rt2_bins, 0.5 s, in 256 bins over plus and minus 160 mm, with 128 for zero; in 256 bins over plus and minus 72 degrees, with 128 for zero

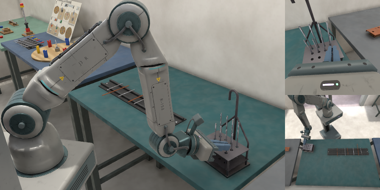R 276 -527 902, 57 -74 -37, -79 -61 0, 3. Base. Camera -561 -548 1522, 84 28 -46, 28 -96 -7

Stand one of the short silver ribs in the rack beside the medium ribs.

0 128 128 128 128 128 128 213 128 128 128
